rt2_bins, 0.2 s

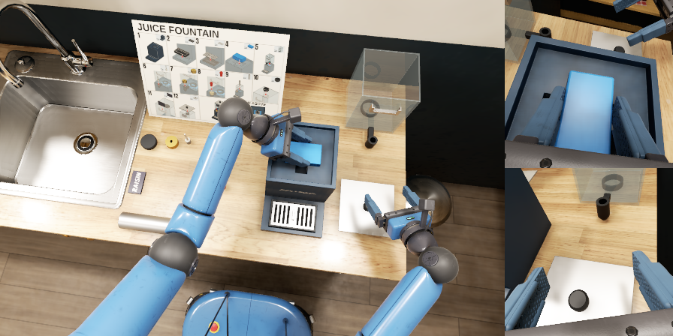R 554 -335 110, 77 28 -57, 34 -94 0, 94. L 622 -101 188, -1 -73 -68, -100 0 2, 54. Base. Camera 299 -33 992, 31 6 -95, 13 -99 -2

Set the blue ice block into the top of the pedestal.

0 128 128 128 128 128 128 0 128 129 124 128 128 128 135 128 128 128
